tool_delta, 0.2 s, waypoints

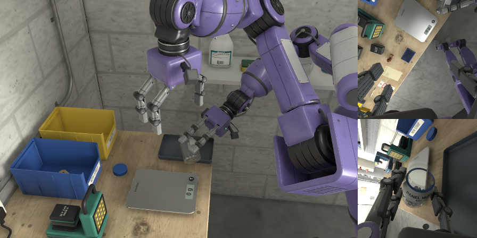R 31 754 843, -71 37 -59, 11 90 42, 58. L -14 445 612, 0 100 0, 79 0 61, 128. Camera 836, -1 60 80, 100 1 0

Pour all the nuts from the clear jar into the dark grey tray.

R503501503503500535495 L500500500
